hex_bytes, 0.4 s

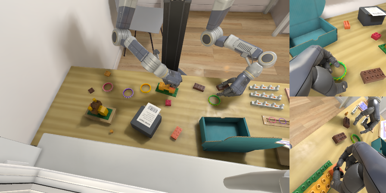R 108 698 471, 1 100 2, 100 -1 0, 4, tips 18 33 106, 18 59 108, 6 44 63, -10 42 56, -22 42 51. L 359 701 425, -53 82 22, 39 1 92, 23, tips 16 -20 124, 15 -74 126, 6 -43 74, -10 -40 66, -21 -39 59. Base. Camera 1521, -6 87 50, 100 7 0

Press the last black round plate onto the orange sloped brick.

7FD8007C0800800800F5A7FA7B282D7F386482B8008008008037F28028008008007FD7FC801800800800C2F800800800800800800800800800800800800800800800800800800
